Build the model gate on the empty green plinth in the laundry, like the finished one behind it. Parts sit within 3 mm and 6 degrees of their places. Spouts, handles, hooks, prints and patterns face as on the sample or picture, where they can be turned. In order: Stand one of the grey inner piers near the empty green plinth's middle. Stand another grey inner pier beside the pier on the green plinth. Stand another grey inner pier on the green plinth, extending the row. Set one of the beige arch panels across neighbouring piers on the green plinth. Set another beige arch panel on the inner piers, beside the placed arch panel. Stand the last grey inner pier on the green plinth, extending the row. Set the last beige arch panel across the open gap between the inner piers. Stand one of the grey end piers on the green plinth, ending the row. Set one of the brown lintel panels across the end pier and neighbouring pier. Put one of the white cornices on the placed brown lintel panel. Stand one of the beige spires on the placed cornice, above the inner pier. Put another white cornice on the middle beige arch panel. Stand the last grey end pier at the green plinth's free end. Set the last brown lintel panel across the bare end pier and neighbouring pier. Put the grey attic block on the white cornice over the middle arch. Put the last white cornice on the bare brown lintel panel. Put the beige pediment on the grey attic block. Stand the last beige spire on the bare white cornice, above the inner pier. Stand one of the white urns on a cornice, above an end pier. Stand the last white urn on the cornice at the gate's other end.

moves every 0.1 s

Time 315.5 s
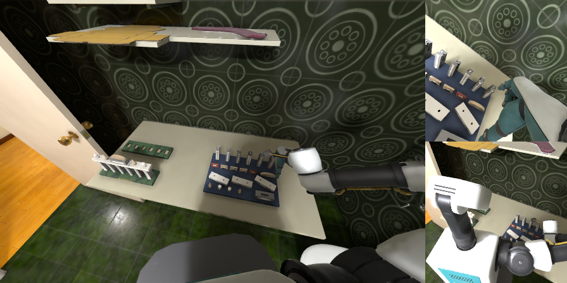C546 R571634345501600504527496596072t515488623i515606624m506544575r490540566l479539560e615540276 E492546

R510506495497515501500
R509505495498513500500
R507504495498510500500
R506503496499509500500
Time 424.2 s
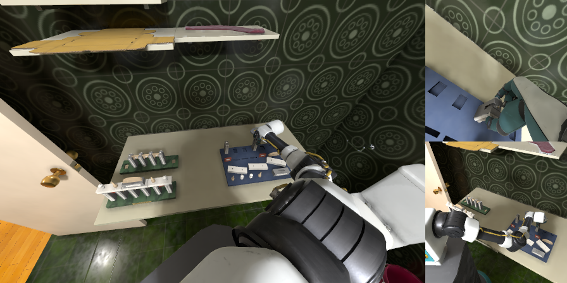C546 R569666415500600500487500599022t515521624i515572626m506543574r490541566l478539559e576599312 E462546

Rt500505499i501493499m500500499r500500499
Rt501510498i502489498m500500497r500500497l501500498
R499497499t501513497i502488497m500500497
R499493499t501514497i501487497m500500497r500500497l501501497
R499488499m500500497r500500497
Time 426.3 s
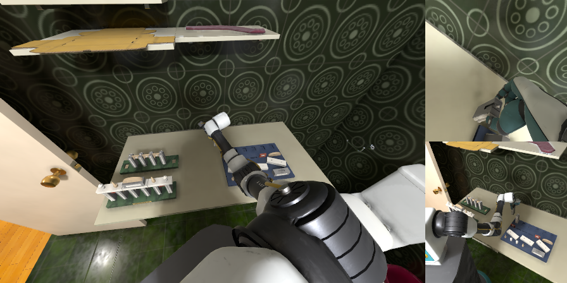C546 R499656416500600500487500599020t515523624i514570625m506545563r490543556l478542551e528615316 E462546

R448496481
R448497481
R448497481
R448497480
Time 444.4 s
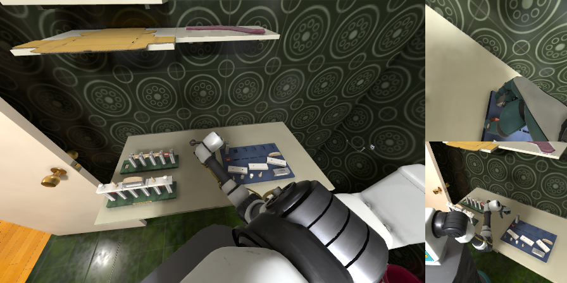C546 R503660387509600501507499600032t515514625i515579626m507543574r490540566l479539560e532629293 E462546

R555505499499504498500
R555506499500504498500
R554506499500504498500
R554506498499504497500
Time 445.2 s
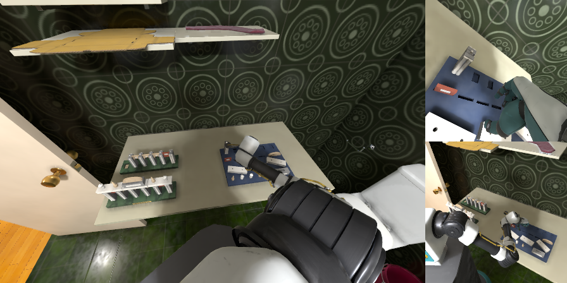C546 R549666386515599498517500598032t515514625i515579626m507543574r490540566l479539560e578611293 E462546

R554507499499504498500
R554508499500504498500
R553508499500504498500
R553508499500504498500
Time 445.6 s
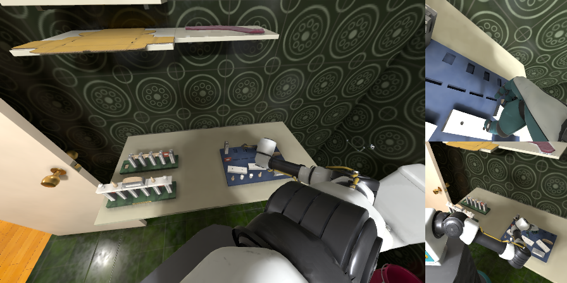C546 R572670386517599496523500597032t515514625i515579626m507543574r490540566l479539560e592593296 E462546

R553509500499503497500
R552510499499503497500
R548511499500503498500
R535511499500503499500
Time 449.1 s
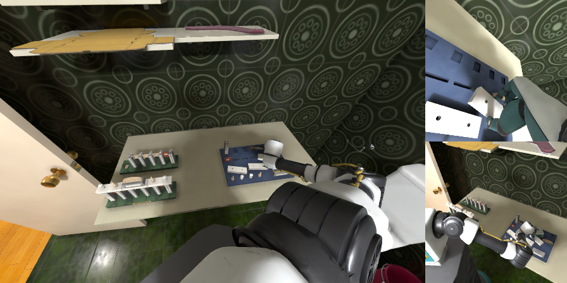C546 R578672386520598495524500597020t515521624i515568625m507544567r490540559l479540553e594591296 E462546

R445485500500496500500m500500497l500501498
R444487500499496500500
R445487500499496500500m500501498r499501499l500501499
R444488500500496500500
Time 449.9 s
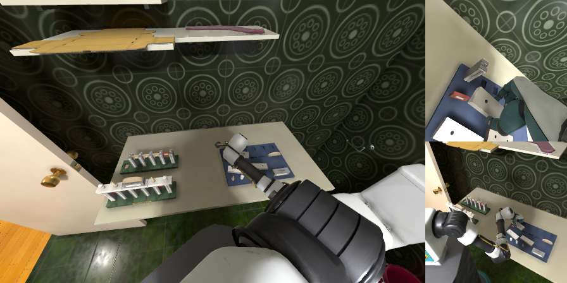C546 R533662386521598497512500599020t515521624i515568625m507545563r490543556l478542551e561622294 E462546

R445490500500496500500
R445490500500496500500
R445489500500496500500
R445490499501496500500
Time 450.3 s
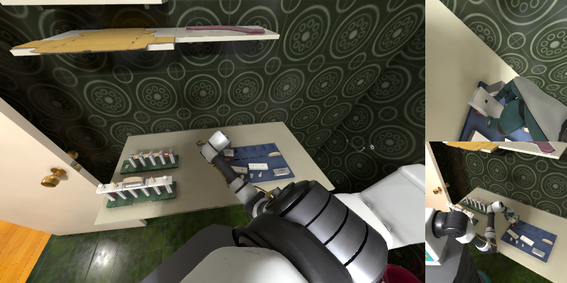C546 R510659387521598498507500600020t515521624i515568625m507545563r490543556l478542551e536628294 E462546

R446490499501496500500
R446491499500496500500
R445490500500496500500
R444491499500496501500
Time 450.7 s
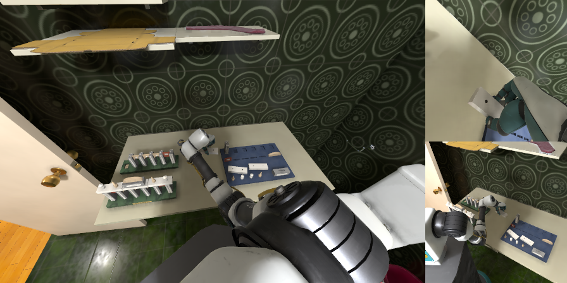C546 R488655387521598500501500600020t515521624i515568625m507545563r490543556l478542551e514627294 E462546

R445491499500496501500
R445492499500496500500
R445492499501496500500
R445492499501496500500
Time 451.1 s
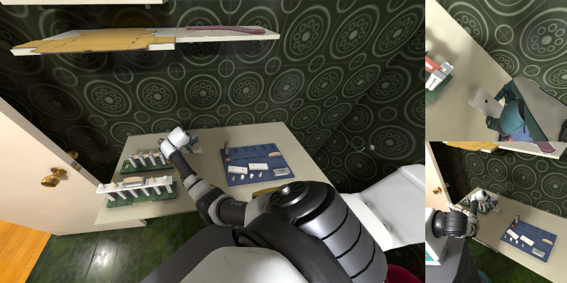C546 R465653387521598501495500600020t515521624i515568625m507545563r490543556l478542551e496620295 E462546

R446493499500496501500
R445494499500496501500
R446496499500496501500
R447499499501496500500
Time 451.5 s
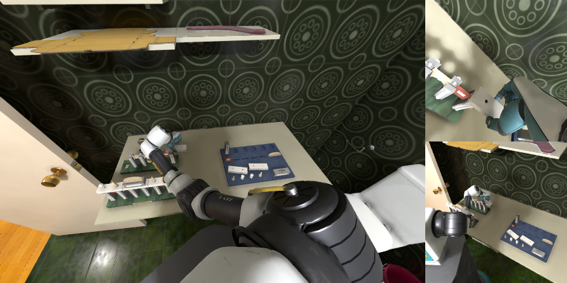C546 R445651388521598502490500600020t515521624i515568625m507545563r490543556l478542551e482610298 E462546

R453503499501497500500
R468508498500498501500
R484509498500499501500
R496507499
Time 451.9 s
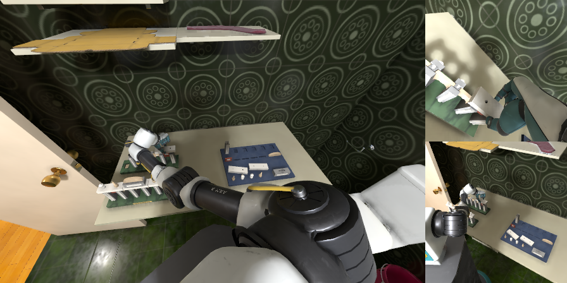C546 R428655388521598503486500599020t515521624i515568625m507545563r490543556l478542551e475600302 E462546

hold
R501498499t500518496
hold
R500498498
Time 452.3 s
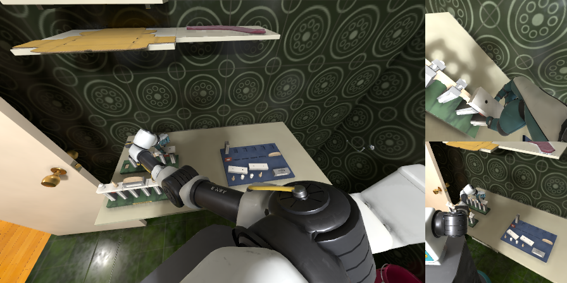C546 R427655388520598503486500599020t514521624i515568625m507545563r490543556l478542551e474599302 E462546

hold
R501498498
R501498498
hold
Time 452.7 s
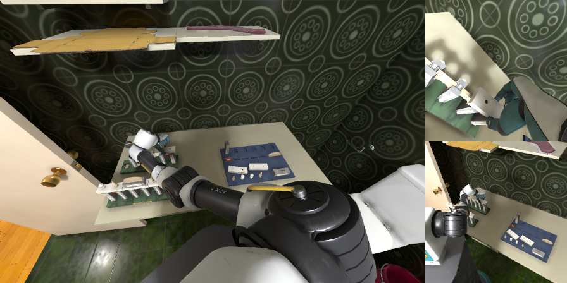C546 R428655388520598503486500599020t514521624i515568625m507545563r490543556l478542551e475600302 E462546

R500498498
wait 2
R500498499
R499499499
R499500500500501500500
hold
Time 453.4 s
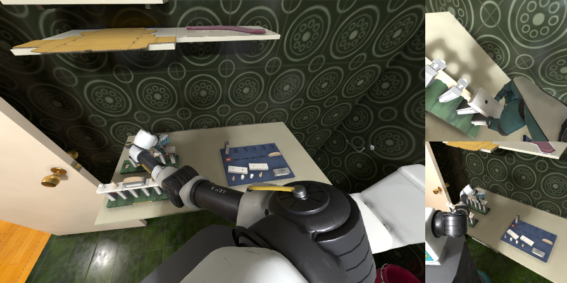C546 R427656388520598503486500599020t514521624i515568625m507545563r490543556l478542551e474599303 E462546

R500501499
R500502498
R500503499
R500503499
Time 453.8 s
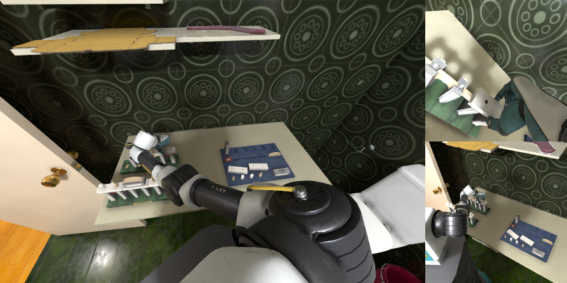C546 R427657388520598503487500599020t514521624i515568625m507545563r490543556l478542551e474598303 E462546

hold
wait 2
R500499498t501509498i502492498
Rt501500500i500499500
R500498498t500498500i500502500
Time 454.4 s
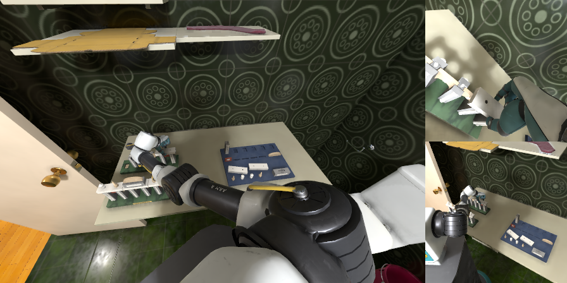C546 R427658388520598503487500599022t514520624i515570625m507545563r490543556l478542551e474598304 E462546

R500495498t500496500i500504500
R500489498t500494500i500507500m500499503r500499502l500499501
R502483498t501496500i500507500m500499506r500497503l501497503
R509481497501502500500t501499500i500504500m500500506r500499505l500499504
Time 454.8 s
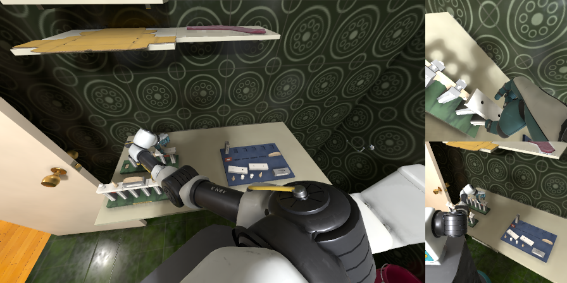C546 R428654388520598503487500599030t514515624i515577625m507544567r490541558l478540553e474599303 E462546

R520483495501504501500m500500506r500499504l500499503
R535487492501507502500m499500505l501499506
R548492490501510503500t500506500i500495500m499500504r500499506
R555498489501512503500t500505500
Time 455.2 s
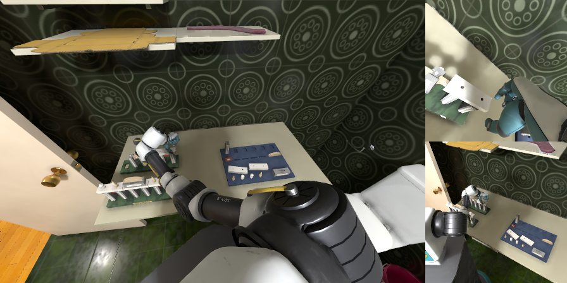C546 R444650385517599502498498600026t515518624i515575625m506544573r490540564l479539559e481611296 E462546

R555500489501512503500t500505500i500495500r500500503
R556502489502512503500t500504500i500495500
R554502489502511504500t500504500
R555503488502512504500t500501500i500499500
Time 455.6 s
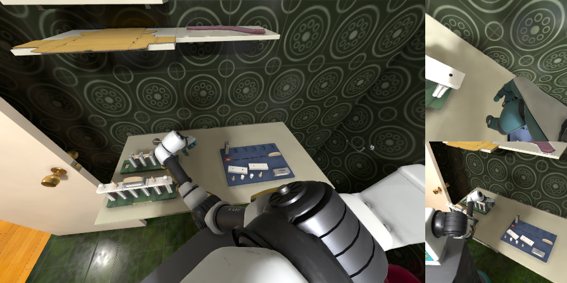C546 R466651381511599502515496599019t515523624i515570625m506544573r490540566l479539559e495623289 E462546

R555504488501512503500t501506499i501493499m500500499r500500499l500500499
R555505489501512503500t500502500i500497500m500500501r499500500l500501500
R555505489501511503500t501508498i501492498m500500499r500500498l500500499
R554506489501511503500t499498500i499502500m500500501r500500501l500500501
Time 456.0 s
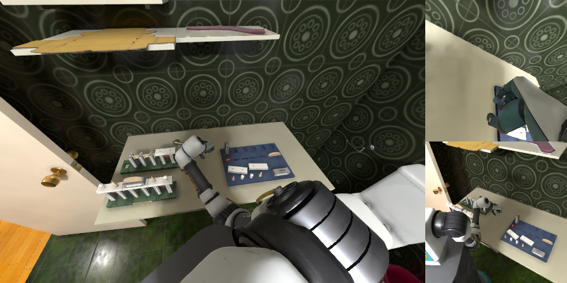C546 R489654376506600502532496595010t516529623i516564624m506543573r490540565l479539559e512630285 E462546

R554506489501512503500
R553506489502512503500t499496501i499504501
R554507488502512503500
R554507488501511504500
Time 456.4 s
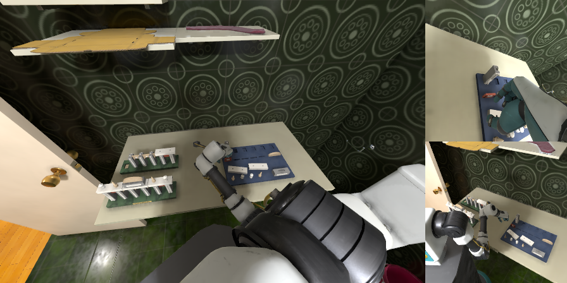C546 R512658372502600504548495588016t515525624i515569625m506543574r490540566l478539560e535633281 E462546

R554507489501511504500
R554507489502511503500
R554507489502512503500
R553508489501512503500
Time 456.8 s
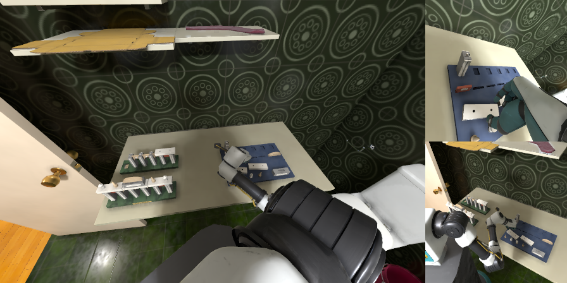C546 R535661367497600507562496578016t515525624i515569625m506543574r490540566l478539560e565625280 E462546

R553509490501511503500
R553510490501511504500
R552510490502511504500
R547511491501511503500
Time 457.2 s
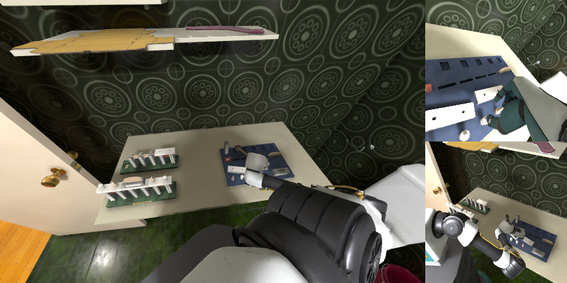C546 R556666363493599510573499568016t515525624i515569625m506543574r490540566l478539560e593600284 E462546

R540513492501510503500
R527514495501507502500
R514516498
R504518499
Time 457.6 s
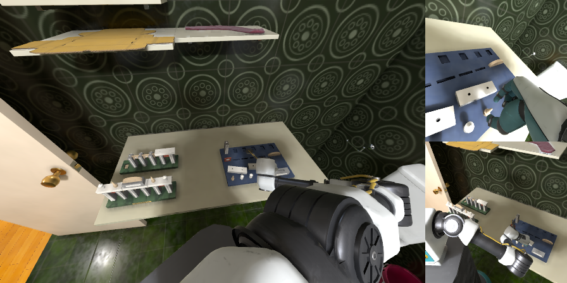C546 R566672361491599511579500562016t515525624i515569625m506543574r490540566l478539560e599588286 E462546

R500520499
R498519500
R498516500
R498509500
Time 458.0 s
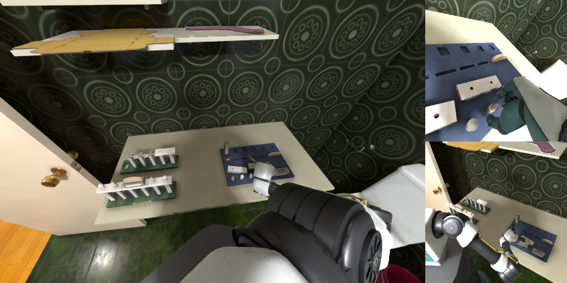C546 R567681361491599511579500562016t515525624i515569625m506543574r490540566l478539560e593602278 E462546

hold
hold
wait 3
R499498502
hold
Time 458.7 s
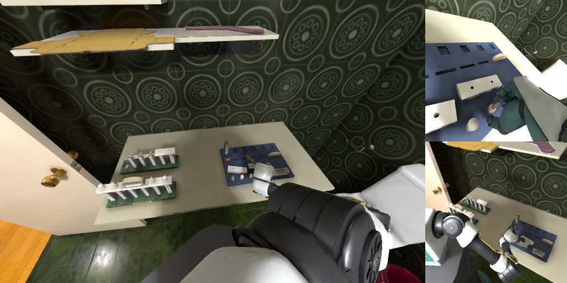C546 R567681361491599511579500562016t515525624i515569625m506543574r490540566l478539560e592603278 E462546

hold
R498499500
hold
Rt500505500i500496500
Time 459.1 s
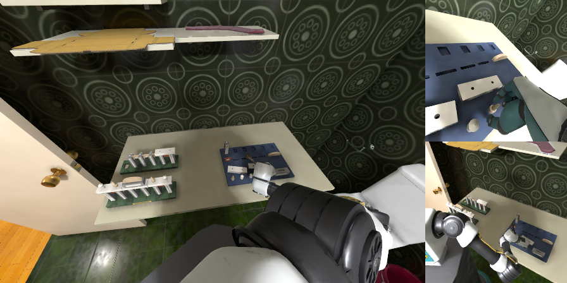C546 R566681361491599511579500562016t515525624i515569625m506543574r490540566l478539560e592603278 E462546

R499500500
R499501500i500496500
R499501500t500504500i500496500
Ri500496500
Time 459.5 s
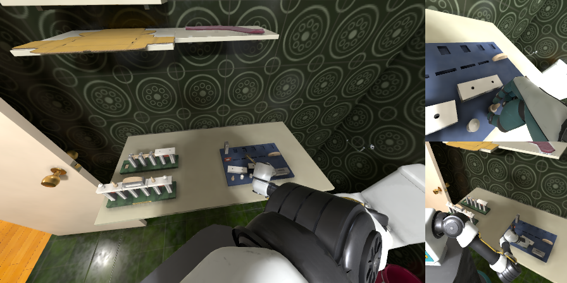C546 R567682361491599511579500562009t515530624i515564625m506543574r490540566l478539560e592604277 E462546

Rt500503500i500495500
Rt500504500i500495500
Rt500502500i500497500
R499498500t501504499i501496499r500500499l500500499
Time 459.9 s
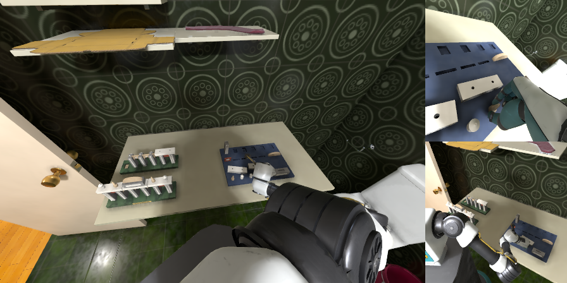C546 R567682361491599511579500562005t515532625i515561626m506543574r490540566l478539560e592604277 E462546

R499494500t501508497i501492497m500500497r500500497l501500498
R498489501t501511496i502489496l501500497
R494483501m500500497r500500497
R488478502500498500500t501512497m500500497r500500497l501500497
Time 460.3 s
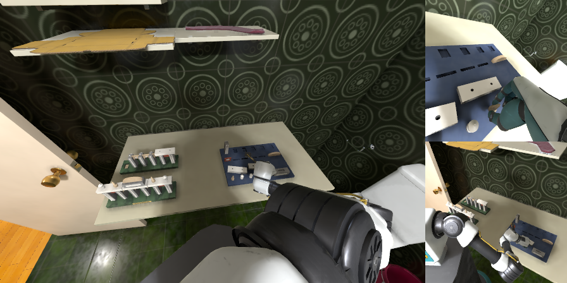C546 R566678362491599511579500562003t515533624i516559625m506544571r490540563l479539557e594600279 E462546

R475474504500495500500i501490497m500500497r500500497
R462473506499492500500m500500497r500500497l501501498
R452475508500491500500m500500497r500500497l500500498
R448478509500490500500
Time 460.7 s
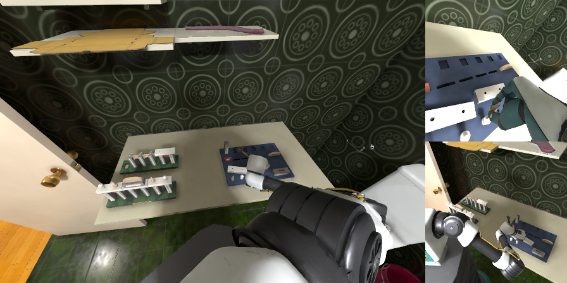C546 R552668364490599510572500569003t515534624i516560626m506544568r490540560l479540554e591603282 E462546

R446482509500489500500i502489496m500500497r500501498l500500498
R445484510500489500500
R445486509500489499500m500500497r500501498l500501499
R446487509500489499500
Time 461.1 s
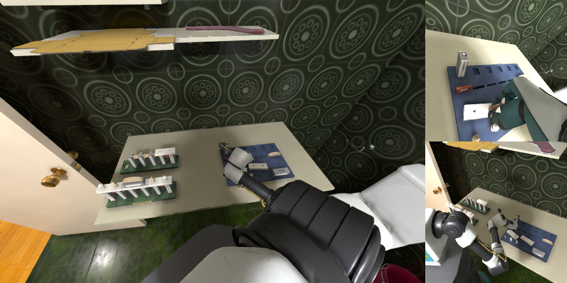C546 R530661368489599508561500580003t515533624i516559625m506544564r490541557l479540552e569623279 E462546

R446487509500489500500
R446488509500489500500m500501499r499501499l500501499
R445488509500488500500
R445489509501489500500
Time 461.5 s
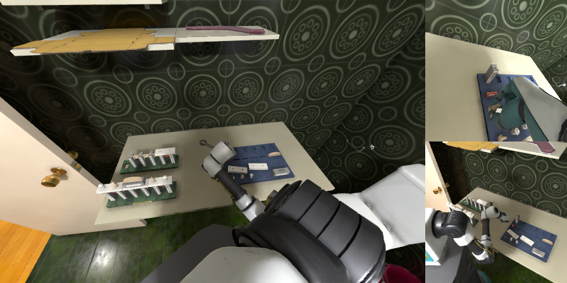C546 R508657372488599506547500588004t515533624i516559625m506545563r490542556l478541551e542632281 E462546

R446489509501489501500r500502499l500501500
R445490509500489501500
R446490509500489500500
R446490508500489500500
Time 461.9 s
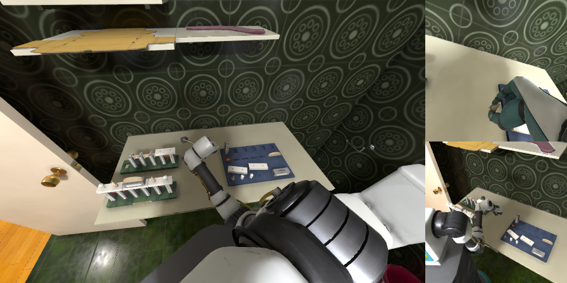C546 R488653375487599504534500594004t515533624i516559625m506545563r490543556l478542551e519632283 E462546

R445490508501489500500
R445490509501489500500
R446491508500489500500
R446491508500488501500
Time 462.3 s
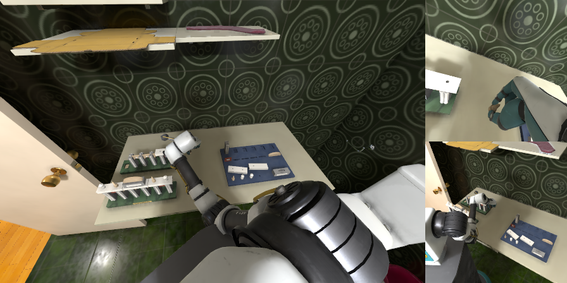C546 R463649380487599502516500599004t515533624i516559625m506545563r490543556l478542551e501626287 E462546

R446492508500489501500
R446493509501489501500
R445494508501489500500
R447496508500489500500
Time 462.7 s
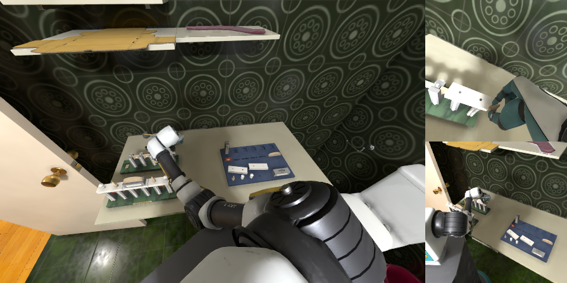C546 R440647384487599500500500600004t515533624i516559625m506545563r490543556l478542551e488617293 E462546

R450499507500490501500
R456504506500491501500
R470508504501494500500
R486510502501497500500
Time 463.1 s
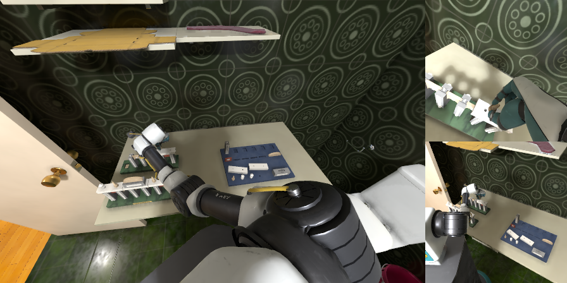C546 R422649387487599498487500599004t515533624i516559625m506545563r490543556l478542551e479607299 E462546

R496507499
R500501499500500501500
hold
hold
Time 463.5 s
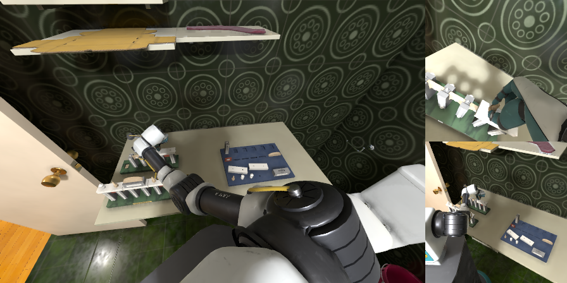C546 R421651387487599498486500599004t515533624i516559625m506545563r490543556l478542551e479606300 E462546

R500499498
hold
R500499498
R500501498
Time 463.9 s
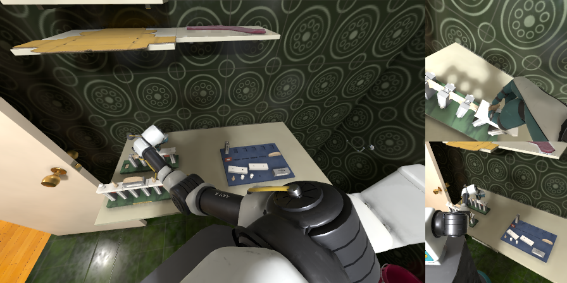C546 R421651387486599498486500599004t515533624i516559625m506545563r490543556l478542551e479607299 E462546

R500503498
R500503498
R501503499
R501505499
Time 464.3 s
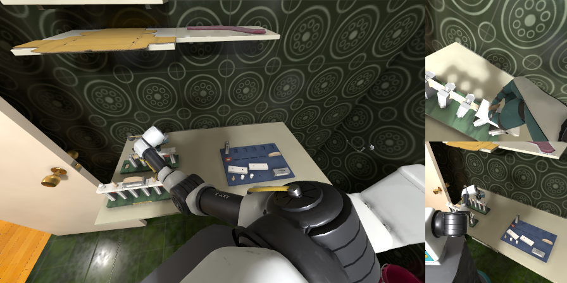C546 R421652387486599499486500599004t515533624i516559625m506545563r490543556l478542551e479607300 E462546

R501505499t502511497
R501505498
hold
hold
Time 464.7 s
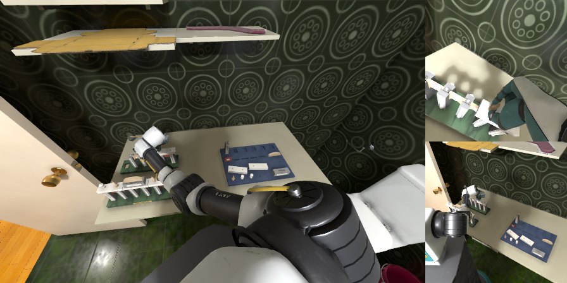C546 R421653388486599499486499599004t515533624i516559625m506545563r490543556l478542551e479607300 E462546

R500502498
R500499498
R500497498
R500495498
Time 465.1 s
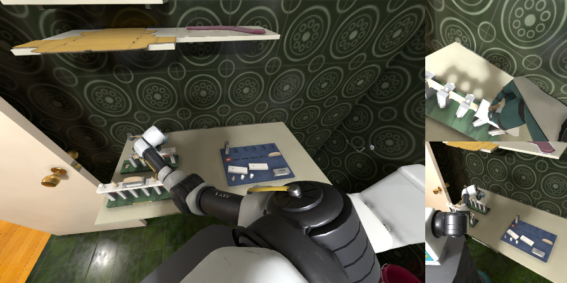C546 R421652387486599498486500599004t515533624i516559625m506545563r490543556l478542551e479607300 E462546

R500495498
hold
hold
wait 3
R500498498
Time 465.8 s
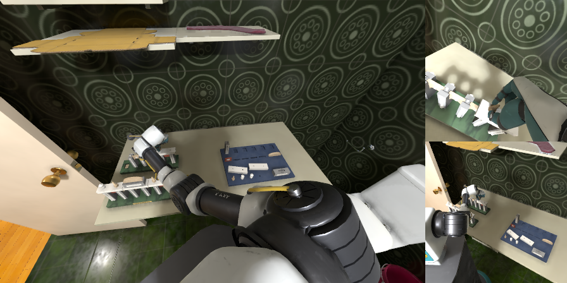C546 R421652387486599498486500599004t515533624i516559625m506545563r490543556l478542551e479607299 E462546

R501498497
hold
hold
hold
R500499499
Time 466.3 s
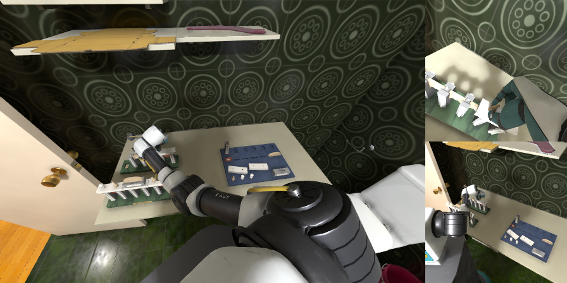C546 R421652387486599498486500599004t515533624i516559625m506545563r490543556l478542551e479607299 E462546

R500500499
R500502499
R500503498
R500503499
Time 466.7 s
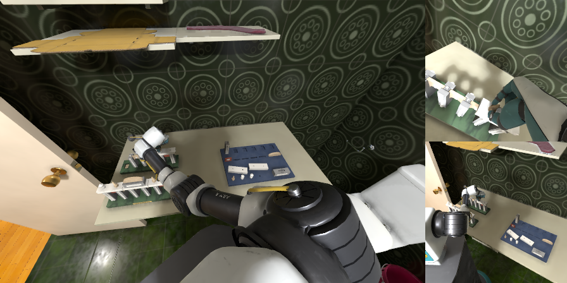C546 R421653387486599498486500599004t515533624i516559625m506545563r490543556l478542551e480607299 E462546

R500503499t502512496i501491497
R500501499
hold
hold
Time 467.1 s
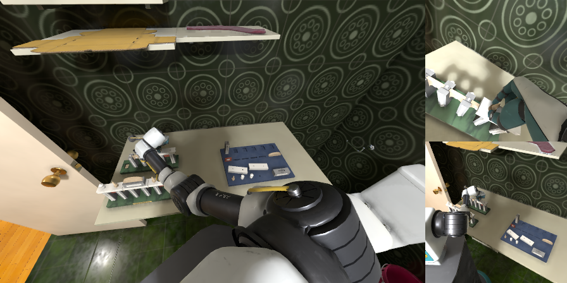C546 R421654387486599498486500599004t516534624i516560625m506545563r490543556l478542551e480607299 E462546

R500499499t501506499i501495499
Rt500499500i500499500
R500498499t500498500i500502500
R500495498t500496500i500504500
